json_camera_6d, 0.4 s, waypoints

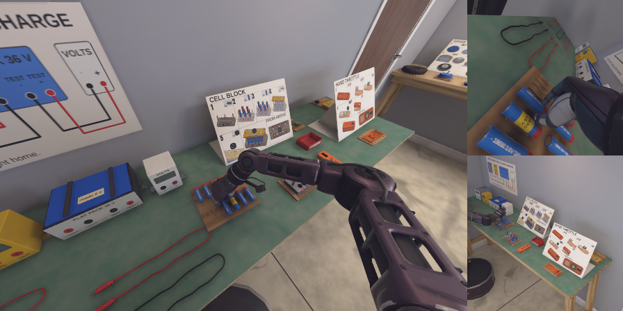R -40 163 555, -7 62 78, -87 34 -35, 8, tips 13 24 104, 13 53 105, 5 36 62, -8 34 55, -18 33 50. Base. Camera 527, 0 -72 -70
{"arm": {"position": [-0.040, 0.163, 0.555], "rotation": [0.484, 0.706, -0.517, -0.872, 0.341, -0.351], "gripper": 0.008, "thumb": [0.013, 0.024, 0.104], "index": [0.013, 0.053, 0.105], "middle": [0.005, 0.036, 0.062], "ring": [-0.008, 0.034, 0.055], "little": [-0.018, 0.033, 0.050]}, "base": [0.000, 0.000, 0.000]}

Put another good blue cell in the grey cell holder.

{"arm": {"position": [-0.038, 0.158, 0.547], "rotation": [0.487, 0.677, -0.551, -0.872, 0.342, -0.350], "gripper": 0.000, "thumb": [0.013, 0.028, 0.104], "index": [0.013, 0.051, 0.104], "middle": [0.005, 0.036, 0.060], "ring": [-0.008, 0.034, 0.053], "little": [-0.018, 0.033, 0.048]}, "base": [0.000, 0.000, 0.000]}
